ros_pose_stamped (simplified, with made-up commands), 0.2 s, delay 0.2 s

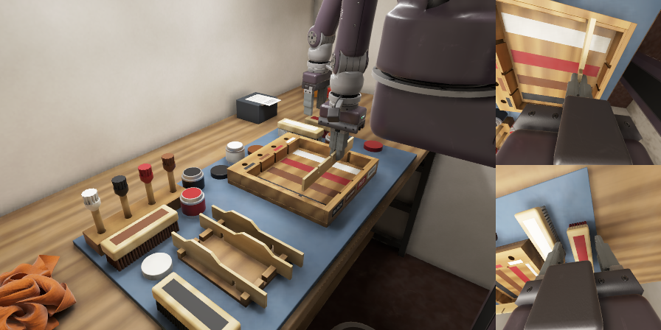R 484 -343 895, 1 0 -100, -7 -100 0, 62. L 284 -103 894, 0 0 -100, -100 -2 0, 5. Base. Camera -7 579 1276, 56 -66 -50, -77 -64 -2
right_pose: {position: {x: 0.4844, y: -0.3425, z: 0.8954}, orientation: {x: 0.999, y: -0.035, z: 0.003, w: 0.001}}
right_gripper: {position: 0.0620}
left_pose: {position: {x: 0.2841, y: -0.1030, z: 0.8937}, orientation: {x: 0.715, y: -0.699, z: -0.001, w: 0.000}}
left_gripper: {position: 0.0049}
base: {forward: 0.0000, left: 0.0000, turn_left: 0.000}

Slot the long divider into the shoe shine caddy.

right_pose: {position: {x: 0.4844, y: -0.3424, z: 0.8953}, orientation: {x: 0.999, y: -0.035, z: 0.003, w: 0.002}}
left_pose: {position: {x: 0.2844, y: -0.1025, z: 0.8909}, orientation: {x: 0.711, y: -0.703, z: -0.002, w: 0.001}}
left_gripper: {position: 0.0000}
base: {forward: -0.0001, left: 0.0001, turn_left: 0.000}
